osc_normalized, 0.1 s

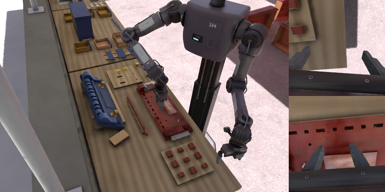R 312 -134 99, 0 0 -100, -49 -87 0, 54. L 416 379 98, 0 0 -100, -77 64 0, 110. Base. Camera 1194 425 1137, -58 -45 -68, -62 79 1

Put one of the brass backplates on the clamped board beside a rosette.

[-0.073, -0.161, -0.011, 0.000, 0.000, 0.000, 0.01, 0.000, 0.000, 0.000, 0.000, 0.000, 0.000, -1.00, 0.000, 0.000, 0.000]
